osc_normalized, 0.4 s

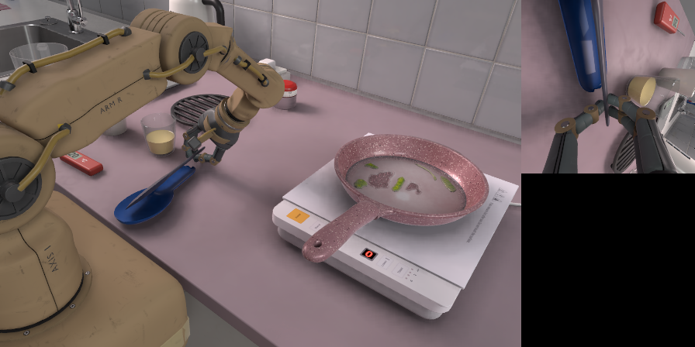R 447 176 28, -10 64 -76, -15 75 65, 0, tips 0 -9 121, 10 4 121, -10 4 122. Camera -20 -359 451, 65 52 -55, 64 -77 3

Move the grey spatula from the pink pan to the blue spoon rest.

[0.000, 0.000, -0.007, 0.000, 0.000, 0.000, 1.00, 0.000, 0.000, 0.000, 0.000, 0.000, 0.000, 0.000, 0.000, 0.000]
